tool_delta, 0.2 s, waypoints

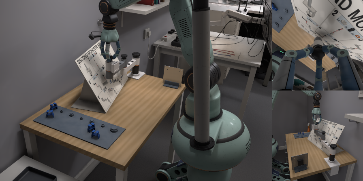R -111 505 1262, 0 100 0, 13 0 99, 29, tips 0 -22 146, 22 9 146, -16 15 146. Base. Camera 1529, 2 48 88, 100 -5 0

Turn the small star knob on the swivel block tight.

R499500499500500502485t501525487i460492476m524470477 B500500500
